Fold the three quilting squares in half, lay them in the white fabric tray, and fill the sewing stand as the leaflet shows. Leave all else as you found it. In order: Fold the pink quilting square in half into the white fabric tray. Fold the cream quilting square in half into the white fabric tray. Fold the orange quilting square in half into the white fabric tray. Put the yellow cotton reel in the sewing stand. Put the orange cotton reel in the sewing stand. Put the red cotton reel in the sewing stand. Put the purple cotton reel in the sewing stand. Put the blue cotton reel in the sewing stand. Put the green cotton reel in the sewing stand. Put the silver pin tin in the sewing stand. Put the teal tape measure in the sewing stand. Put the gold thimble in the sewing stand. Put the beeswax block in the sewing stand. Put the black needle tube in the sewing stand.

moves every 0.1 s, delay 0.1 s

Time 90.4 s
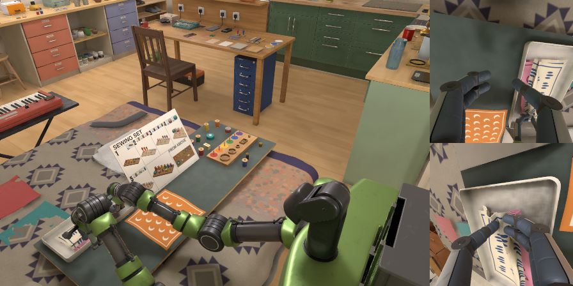C534 R385751499459586529570550449006t500488646i512511646m488511647e501725437 L385734438492600506417491555036t500527646i512474646m488474647e458726371

R496498508504500506500
R498498505503500505500
R500499503
R502498501502500502500
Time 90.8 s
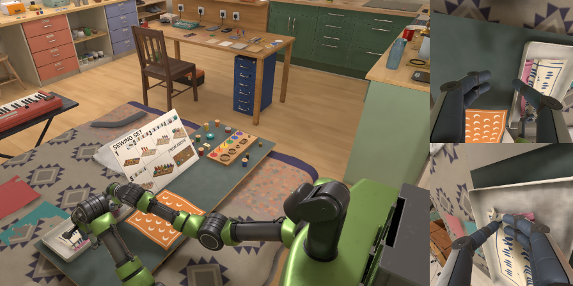C534 R382751502453582533566557452006t500488646i512511646m488511647e501724438 L385734438492600506417491555036t500527646i512474646m488474647e458726371

hold
hold
hold
R507497499500501500500
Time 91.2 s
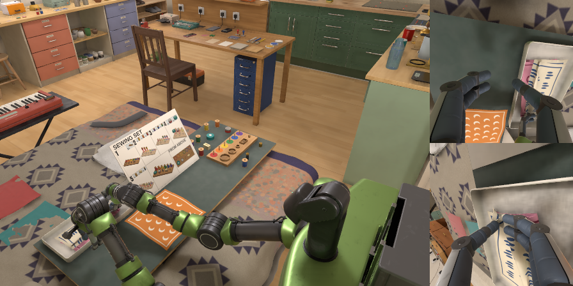C534 R381752502452581534566559453006t500488646i512511646m488511647e501723438 L385734438492600506417491555036t500527646i512474646m488474647e458726371

R508497498499501499500
R510497496498501498500
R511497494498500497500
R512498493498500497500
R512497493497500497500
